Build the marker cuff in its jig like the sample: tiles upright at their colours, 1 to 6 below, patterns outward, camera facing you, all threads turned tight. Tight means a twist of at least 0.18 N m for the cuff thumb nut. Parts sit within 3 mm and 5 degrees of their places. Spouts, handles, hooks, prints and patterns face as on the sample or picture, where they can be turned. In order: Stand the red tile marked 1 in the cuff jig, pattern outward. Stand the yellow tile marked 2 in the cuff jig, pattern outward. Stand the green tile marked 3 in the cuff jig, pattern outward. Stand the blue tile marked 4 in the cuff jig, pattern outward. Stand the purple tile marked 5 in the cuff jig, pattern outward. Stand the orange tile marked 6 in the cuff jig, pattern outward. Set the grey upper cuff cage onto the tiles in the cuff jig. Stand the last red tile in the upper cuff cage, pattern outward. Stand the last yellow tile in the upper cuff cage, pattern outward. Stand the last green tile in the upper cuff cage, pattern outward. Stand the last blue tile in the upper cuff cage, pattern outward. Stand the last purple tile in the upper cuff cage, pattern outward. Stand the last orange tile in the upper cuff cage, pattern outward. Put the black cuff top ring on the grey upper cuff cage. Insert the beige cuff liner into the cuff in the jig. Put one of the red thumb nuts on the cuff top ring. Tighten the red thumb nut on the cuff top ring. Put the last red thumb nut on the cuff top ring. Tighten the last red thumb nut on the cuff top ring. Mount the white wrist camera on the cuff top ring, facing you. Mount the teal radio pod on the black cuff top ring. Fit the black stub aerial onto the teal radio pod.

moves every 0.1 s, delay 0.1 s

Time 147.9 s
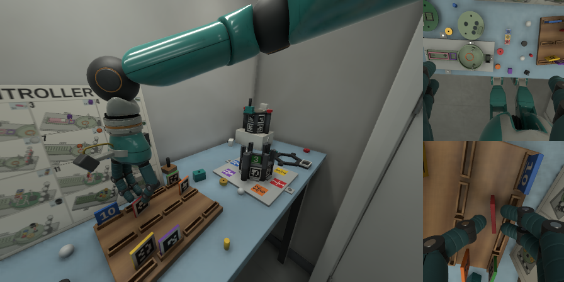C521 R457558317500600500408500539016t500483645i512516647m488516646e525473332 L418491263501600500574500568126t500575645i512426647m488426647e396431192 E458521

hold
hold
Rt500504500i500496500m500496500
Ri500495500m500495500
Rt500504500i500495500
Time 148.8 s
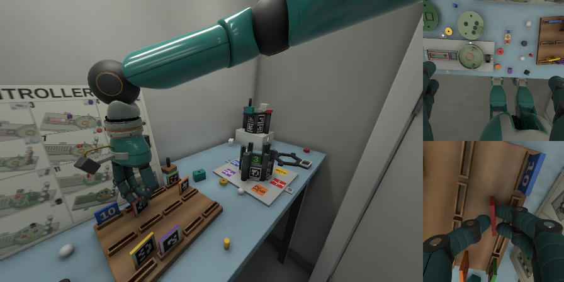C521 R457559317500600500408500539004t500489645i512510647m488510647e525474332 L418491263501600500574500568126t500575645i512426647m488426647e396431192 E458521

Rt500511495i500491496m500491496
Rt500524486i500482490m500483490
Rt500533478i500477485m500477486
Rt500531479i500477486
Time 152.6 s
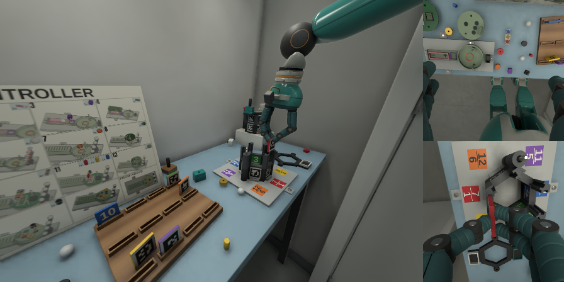C521 R544535353496600506433493574000t500491644i512507646m488507646e606448314 L418491263500600500574500568126t500575645i512426647m488426647e396431192 E458521

R499505499
R499505499
R499505500
R500504500
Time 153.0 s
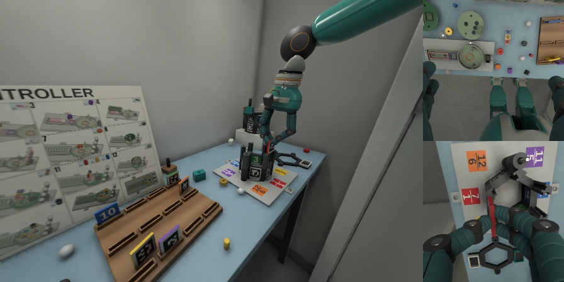C521 R543537352495600506434492575000t500491644i512507646m488507646e605448314 L418492263501600500574500568126t500575645i512426647m488426647e396431192 E458521

R501506500500501500500t500529482i500475486m500476486
R500500500500500500500
hold
hold
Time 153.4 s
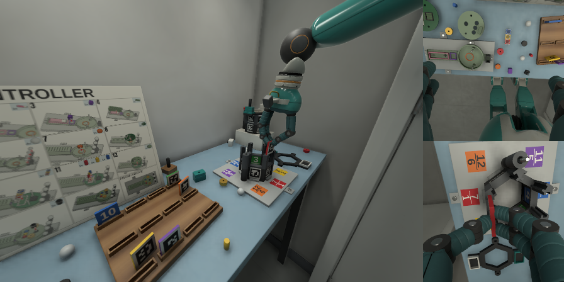C521 R543537352494600506434492575000t500491644i512506646m488507646e605449315 L418492263501600500574500568126t500575645i512426647m488426647e396431192 E458521

hold
hold
hold
hold
R501498500500501500500
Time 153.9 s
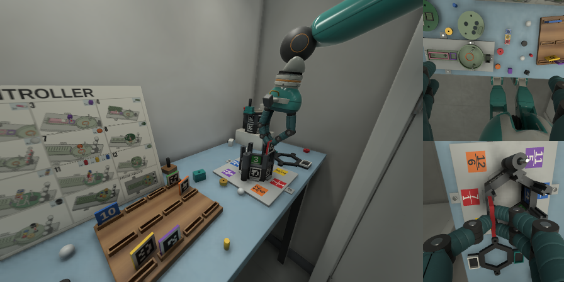C521 R543537352494600506434492575000t500491644i512506646m488507646e605448314 L418492263501600500574500568126t500575645i512426647m488426647e396431192 E458521

R501496500
hold
R500499500
hold
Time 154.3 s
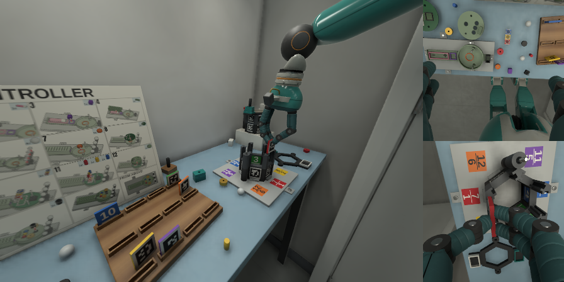C521 R543536352494600506435492575000t500491644i512507646m488507646e606448314 L418491263501600500574500568126t500575645i512426647m488426647e396431192 E458521

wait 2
R501502501500499499500
R501504502
R500505501
R500506500501500500500
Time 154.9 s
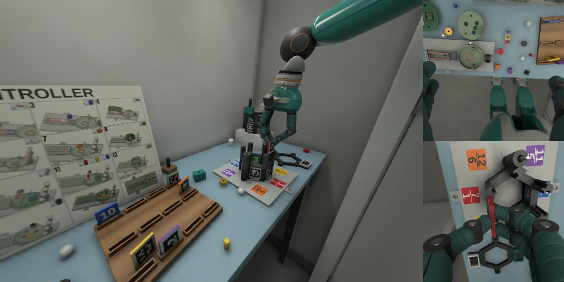C521 R544537353495600506434492575000t500491644i512507646m488507646e605448314 L418491263500600500574500568126t500575645i512426647m488426647e396431192 E458521

R500506500
R500505500
R500505500
R500505500
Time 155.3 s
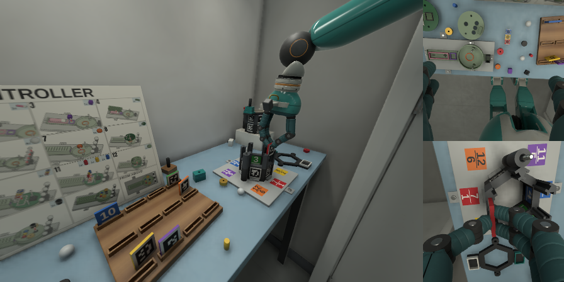C521 R544540353495600507434492575000t500491644i512507646m488507646e605449315 L418491263501600500574500568126t500575645i512426647m488426647e396431192 E458521

R500505500
R500505501
R500505500
R500506500
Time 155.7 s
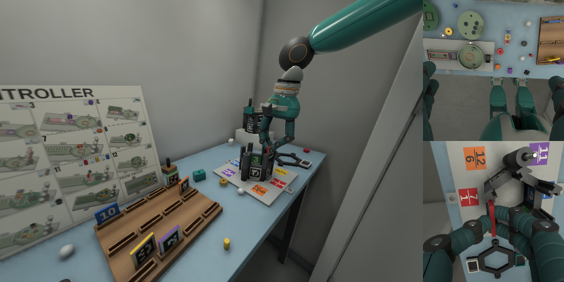C521 R544542353495600507434492575000t500491644i512507646m488507646e604450316 L418492263501600500574500568126t500575645i512426647m488426647e396431192 E458521

R500506500
R500504500
hold
hold
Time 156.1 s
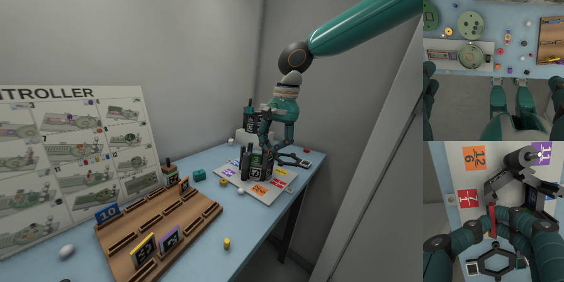C521 R544544353495600507434492575000t500491644i512507646m488507646e604450316 L418491263501600500574500568126t500575645i512426647m488426647e396431192 E458521

hold
Rt500515493i500487494m500487494
Rt500501500i500499500m500499500
Rt500499500i500501500m500501500
Rt500498500i500502500m500502500
Rt500497499i500503499m500503499
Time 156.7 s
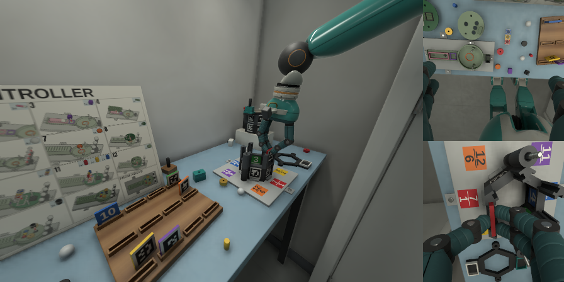C521 R544544353495600507434492575003t500489645i512508647m488509647e604450316 L418492263501600500574500568126t500575645i512426647m488426647e396431192 E458521

Rt500495500i500507500m500507500
Rt500494500i500507500
Rt500497500
Rt500499501
